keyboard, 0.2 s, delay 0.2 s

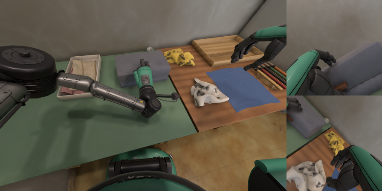R 349 216 276, 0 100 1, -43 0 90, 30, tips 15 24 124, 21 69 126, 4 70 125, -13 70 121, -28 72 109. L 14 352 358, -8 64 76, 15 77 -62, 79, tips 15 0 125, 24 -93 126, 6 -94 126, -10 -40 66, -21 -39 60. Base. Head -4 44. Camera 424, 1 85 53, 100 -2 0

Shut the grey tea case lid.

L> f2 x2
